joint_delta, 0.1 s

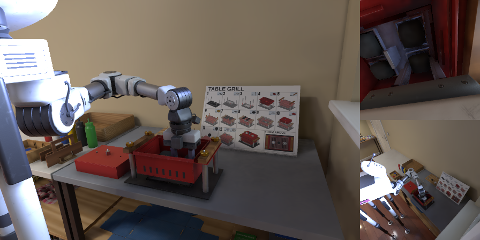R joints -35 96 93 132 88 84 68, 546 -183 73, 1 0 -100, 26 -97 0, 47. Torso joints 618. Base. Camera 34 -621 423, 73 63 -28, 64 -77 -6

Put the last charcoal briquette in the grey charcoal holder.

R501498505500505498499490 B500500500
